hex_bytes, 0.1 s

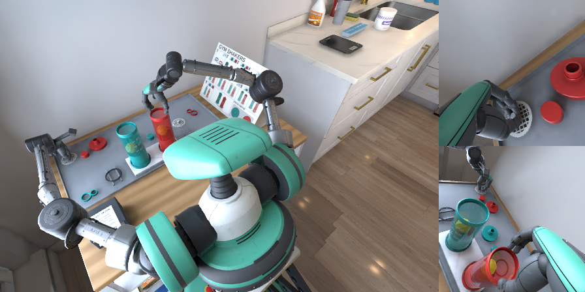R -248 550 672, 1 100 0, -92 1 39, 54, tips 14 12 124, 24 81 125, 6 81 126, -10 41 63, -22 39 56. L -687 761 611, 1 100 1, 61 0 -79, 4, tips 16 -38 124, 23 -56 125, 7 -58 125, -10 -40 63, -21 -39 57. Base. Camera 786, -1 75 66, 100 2 0

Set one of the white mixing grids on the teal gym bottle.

8008008008008008007098008008008008008008008008008017F4811800800800800800800800800800FFF7F88128038008008008008008008018057F4800800800800800800
